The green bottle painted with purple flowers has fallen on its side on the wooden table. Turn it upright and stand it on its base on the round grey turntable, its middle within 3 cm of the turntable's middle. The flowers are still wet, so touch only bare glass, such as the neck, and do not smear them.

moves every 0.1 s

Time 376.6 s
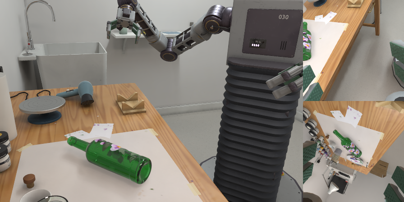C521 R468538536498563422598517511112e527567632 L586552419438565545561503579112e701558438

R501498500 L501499501
R500500496
R499502490501499501500 L502498500
R496506479502497503500 L502498500
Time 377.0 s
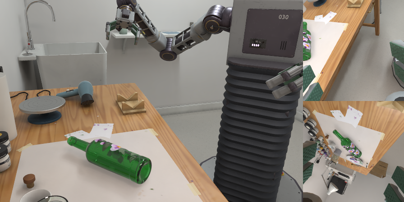C521 R467540533498564423598518513112e525566632 L586552419438565545561503579112e701558438

R493510467503495505500
R491513458504494506500
R489514454505493507500
R489515453505493507500e470466488
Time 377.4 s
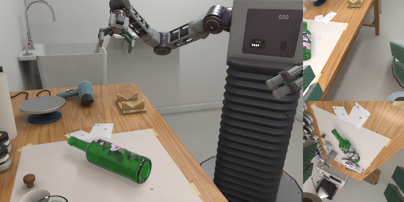C521 R462546515500569428594525524112e516558628 L586552418438565545561503579112e701558438

R490517453505493507500e471462487
R491516456504493507500
R491514458504494507500
R492514462503494506496
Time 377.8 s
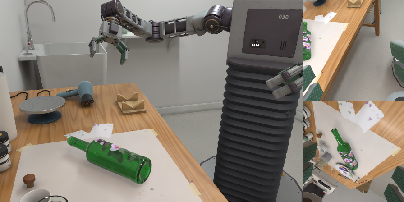C521 R458553498501574433589530534112e504541621 L586552419438565545561503579112e701558438

R493512468503495505500
R494510473502496505500
R495509474502496505491
R495510475503496505500
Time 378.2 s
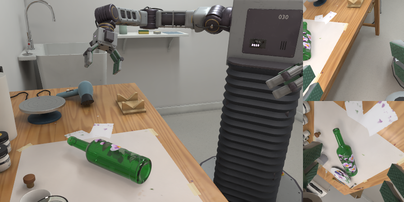C521 R454560483500578437583535543099e497523613 L586552419438565545561503579112e701558438

R494510474503495505500
R494511473503495505500
R494512471503495505489
R494515468504494506500
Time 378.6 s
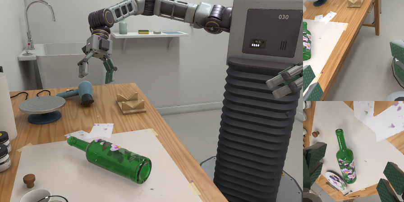C521 R450566471499581442577538551088e493503598 L586552419438565545561503579112e701558438

R494517464504493506486
R494520462505492507500
R493522461505491508490
R493525460506491509500
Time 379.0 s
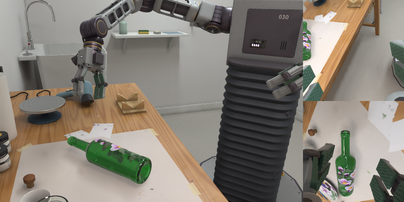C521 R446575455498586449566540564070e492496574 L586552418438565545561503579112e701558438

R493529460506490510497
R496527466505491508500
R498521477504494506500e511507454
R499516485503495505500e515497457
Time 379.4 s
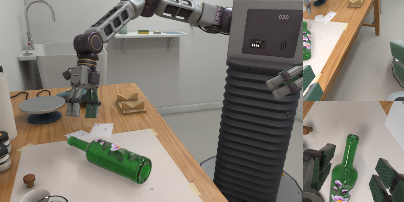C521 R443587442494589456554540574068e495500552 L586552418438565545561503579112e702558438

R499513488502496505500e518493457
R500511491501497504500e518494461
R500507494e515498470
R500502497
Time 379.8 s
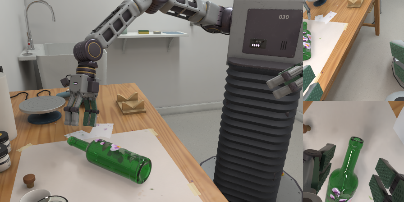C521 R443591439493590457549541577068e502496538 L587552418438565545561503579112e702558438

R500499500501500501500
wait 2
R502498501
hold
R503497501
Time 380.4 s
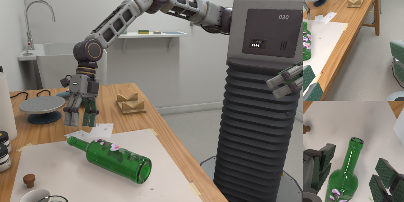C521 R443592439492590458549541577068e503496536 L587552418438565545561503579112e702558438

R503496502
hold
hold
hold
hold
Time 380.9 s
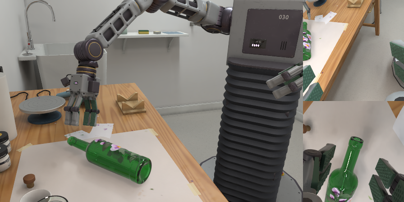C521 R443591439492590458549541577068e503495537 L586552419438565545561503579112e702558438

L501501500
R502497501e501506497 L501503501e497504500
Re501508498 L501506501e497508499
Re502510498 L501508501e497510499
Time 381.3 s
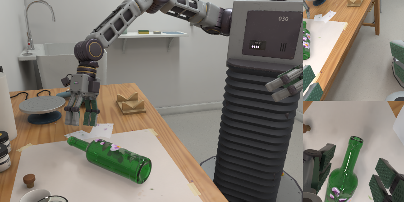C521 R443591439492590458549541577068e503496537 L586555419438565545561503579112e702560438

Re502510498 L501509500e497512499
Re502511498 L501511500e497514500
Re502512498 L502514501e497516500
Re503513499 L502516501e498518500
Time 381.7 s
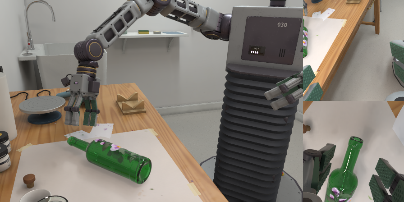C521 R443591439492590458549541577068e503498538 L586560418438565545561503579112e701566438

Re503514499 L501518501e498519499
Re503516499 L501519501e497520499
Re503516499 L501519500e497521499
Re502517499 L501520500e497522500
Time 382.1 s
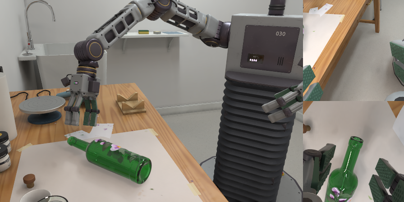C521 R443591439492590458549541577068e504503540 L586570418438565545561503579112e702575438

Re502517500 L501520501e498521500
Re502517499 L501520501e498521500
Re502518499 L501520501e498521500
Re502518499 L501520501e498521500
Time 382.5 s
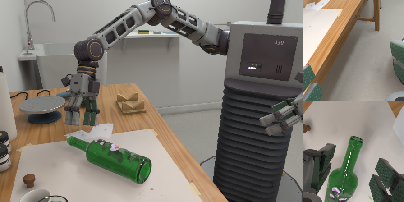C521 R443591439492590458549541577068e505508542 L586579419438564545561503579112e702584438

Re502518499 L501519501e498520500
Re502518498 L501517500e497520499
Re502518498 L501516500e497519499
R501498500e502517497 L501514501e497517499
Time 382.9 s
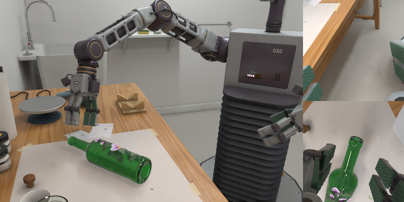C521 R443591439492590457549541577068e506514543 L586587418438565545561503579112e701593438

Re501515497 L501511501e498514500
Re501512497 L501509501e498511500
R501498501e501510497 L501507500e498508500
Re501509496 L501506500e498506500
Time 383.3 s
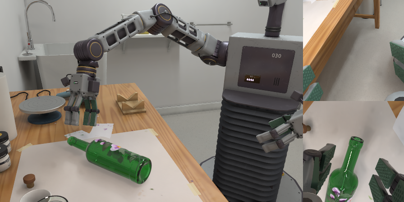C521 R443591439492590458549541577068e507518543 L586591419438564545561503579112e701598438

Le498504500
L501500501
hold
hold
hold
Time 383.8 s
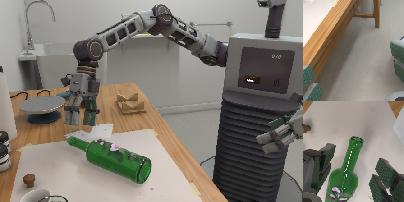C521 R443591439492590458549541577068e507519543 L586592419438565545561503579112e701598438

R501505498499500501488
R501512495499501503477e495512497
R500521490497502507500e493514498
R499527486496503510500e495514496
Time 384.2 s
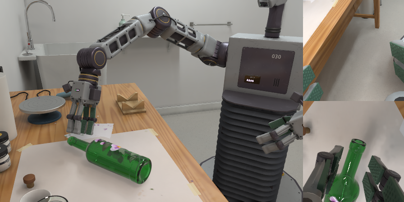C521 R443596436487589456548545576045e505521544 L586592419438565545561503579112e701598438

R499527486497502508500e495519491
R499521488498501504500e495521489
R498514492e496519491
R499507496e497515493
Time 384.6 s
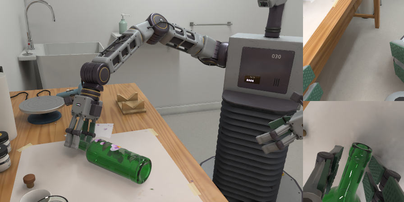C521 R441607430480586454546550574045e503528541 L586592418438565545561503579112e701598438

R500502499e499510495
Re500506496
R501498501
R501498501500500500460
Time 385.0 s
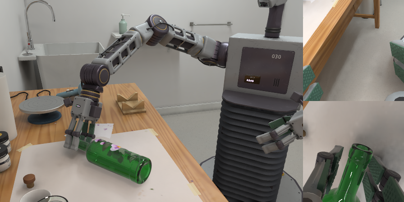C521 R441607430480586454546550573045e503529541 L586592419438565545561503579112e701598438

R501499501500500500460
R501498501500500500460
R501498501500500500466
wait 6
R500497501
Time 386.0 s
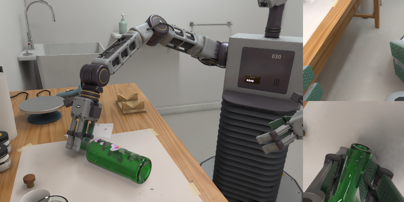C521 R441608430480586454546550574029e503530541 L586592418438565545561503579112e701599438

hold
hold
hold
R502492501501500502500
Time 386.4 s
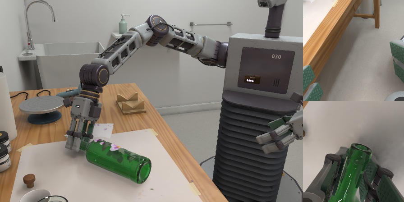C521 R441608430480586454546550574029e503530541 L586592418438565545561503579112e701599438

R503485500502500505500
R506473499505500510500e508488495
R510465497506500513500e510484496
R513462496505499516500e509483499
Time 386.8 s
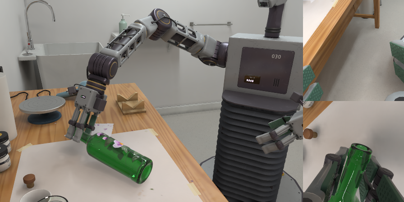C521 R443597429466585460537551577030e506523540 L586592419438565545561503579112e701598438

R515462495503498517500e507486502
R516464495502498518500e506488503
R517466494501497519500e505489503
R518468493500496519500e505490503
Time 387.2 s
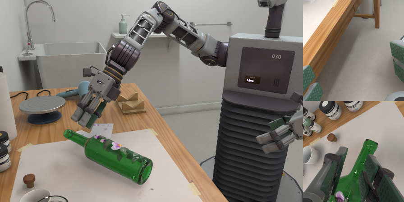C521 R450582426446574460519557580030e508516544 L586592419438564545561503579112e701598438

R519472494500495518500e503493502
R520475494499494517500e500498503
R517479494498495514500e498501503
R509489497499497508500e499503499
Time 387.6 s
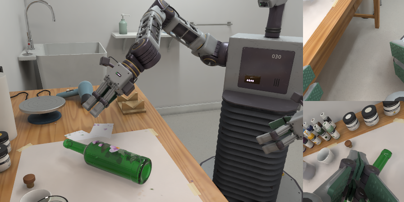C521 R457572423434560455500560580000e509513547 L587592418438564545561503579112e701599438

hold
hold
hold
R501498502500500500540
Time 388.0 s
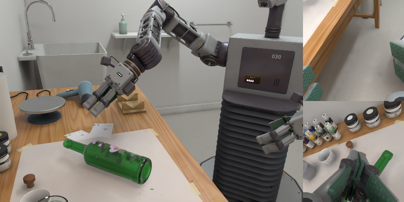C521 R457573423434560455500560580000e509513547 L586592418438564545561503579112e701599438

R499500504499500498540
R496503507499500495540e490512506
R490508513498500491540e482520514
R486512518497500488531e481521519
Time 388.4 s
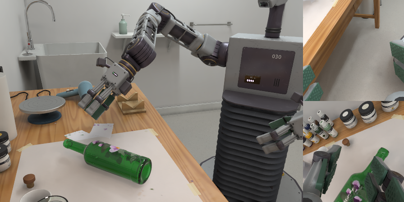C521 R454575427439565454506562579057e504517551 L587592418438564545561503579112e701599438

R484515520497500485500e484519519
R485516520497500484500e488515516
R486515517496500483500e490514513
R487514514496500483500
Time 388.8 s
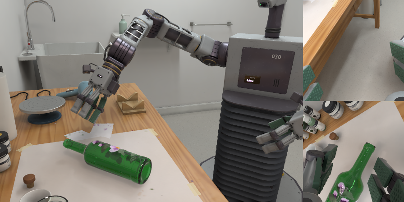C521 R448583435456575450521563575063e499524560 L586592419438564545561503579112e701599438

R488515511496500483500
R489515508497500484500
R492513504497499486500e495515496
R495511500497499489500e498510492
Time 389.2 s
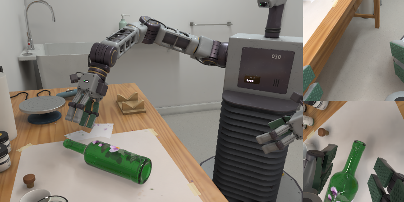C521 R443590437474580446534560572063e495531562 L586592419438565545561503579112e701599438

R498507498498500492500e500506489
R500505498499500495500e502502490
R501501499
hold
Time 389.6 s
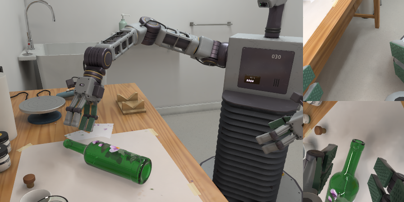C521 R442592436479581445538559571063e495532560 L586592419438565545561503579112e701599438

hold
R501503498500500500490
R500509493500500500480
R499518486
R498523482500501501500
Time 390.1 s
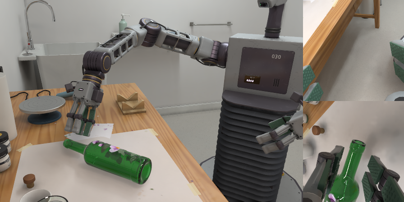C521 R442597433480581445538559572043e495534556 L586592419438565545561503579112e701599438

R498523483
R498518487
R498511492e506504481
R499506495e506500484
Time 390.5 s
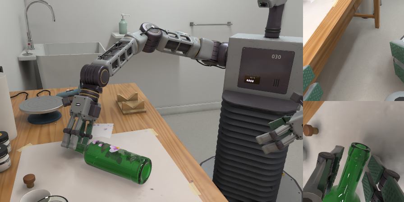C521 R440606428479581445538559572043e497538547 L586592418438565545561503579112e701599438

Re504501490
hold
hold
R501498501500500500460
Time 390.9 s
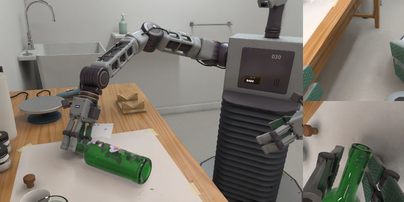C521 R440607426478581445538559571043e498537546 L586592419438565545561503579112e701599438

R501498501500500500460
R501498501500500500460
R502498501500500500468
hold
hold
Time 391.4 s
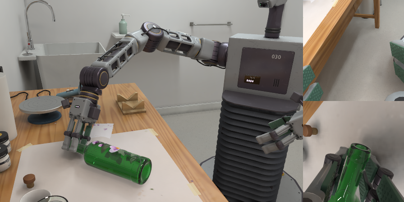C521 R440607427478581445538559571030e498537546 L586592419438565545561503579112e701599438

hold
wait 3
R503492500501500502500
R505485499502500505500
R508473498504500510500
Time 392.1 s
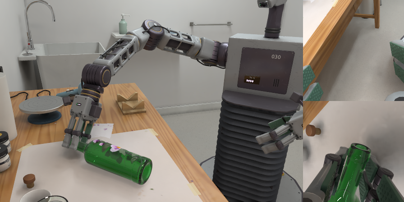C521 R441604426474581447535559573030e499535546 L586592419438565545561503579112e701599438

R511464497505500514500
R513459496505499517500
R515459496504499518500e515473496
R517462496502498519500e509481501
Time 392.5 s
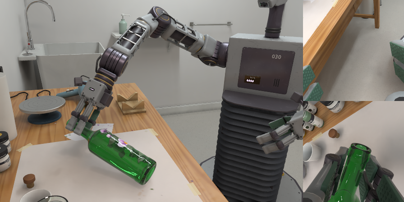C521 R446588424454575452519561577030e505521544 L587592418438564545561503579112e701599438

R518465495500497518500e505488504
R520468495499495518500e502493505
R521469494499494518500e500497505
R522472494499494517500e497501505
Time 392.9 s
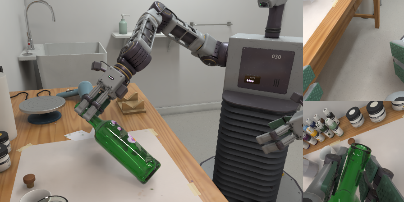C521 R454575421439560448496563577030e506516548 L586592419438564545561503579112e701599438

R524474493499493517500e495506504
R524476492498492517500e495506503
R525479492498491516500e495507502
R526480492499491516500e496506500
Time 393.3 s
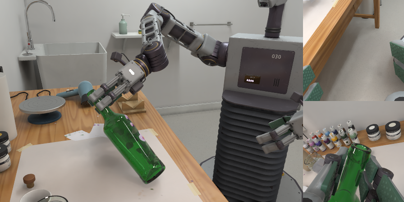C521 R463566418432544441474561575030e504518551 L586592419438564545561503579112e701598438

R526481492499491516500e499503498
R527483491500490516500
R528485491500489516500
R529487491501489516500
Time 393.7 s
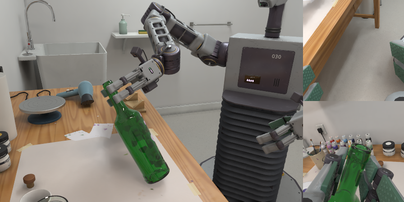C521 R474559414433527431450552569030e505517551 L587592418438564545561503579112e701599438

R529489490502489515500e498506495
R530491489503489515500e498507494
R530493489503489514500
R532495488504489515500e504500491
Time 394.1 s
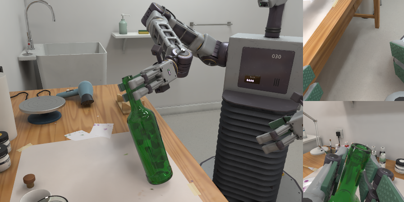C521 R488554409440513421428534560030e505517550 L587592419438565545561503579112e701599438

R534496487505489514500e501505490
R534497486506489514500e503504489
R532497487506490513500e506499488
R529494489506492511500e506499489
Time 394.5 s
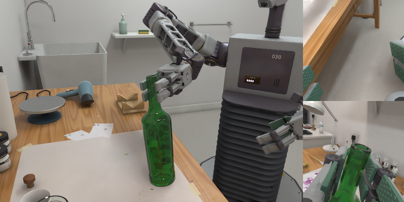C521 R502552402450508414415511551030e507517546 L587592418438564545561503579112e701599438

R525490490505494509500e503502490
R517482493502496506500e503500493
R511476497501498504500e503498496
R505477500e500501498
